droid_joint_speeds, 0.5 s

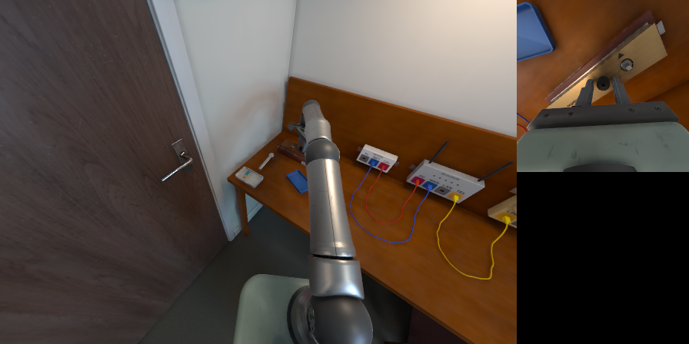R joints -3 69 -11 35 10 77 62, 766 -4 836, 0 0 -100, 91 41 0, 35. Torso joints 449. Camera 10 158 1459, 66 7 -75, 10 -99 0

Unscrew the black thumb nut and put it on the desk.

[-0.08, 0.02, -0.28, 0.01, 0.27, 0.01, 2.03, 0.68, 0.000]
